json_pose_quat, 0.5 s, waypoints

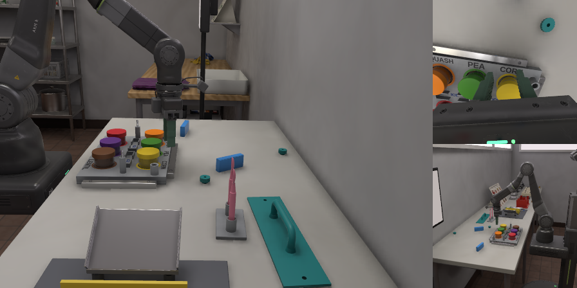R 487 -39 952, -1 0 -100, 26 -97 0, 40. Base. Camera 558 -970 1268, 6 94 -33, 100 -5 4
{"arm": {"position": [0.487, -0.039, 0.952], "rotation": [0.001, 0.991, 0.131, -0.004], "gripper": 0.040}, "base": [0.000, 0.000, 0.000]}

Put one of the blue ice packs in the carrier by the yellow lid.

{"arm": {"position": [0.649, -0.018, 0.939], "rotation": [0.002, 0.968, 0.250, 0.001]}}
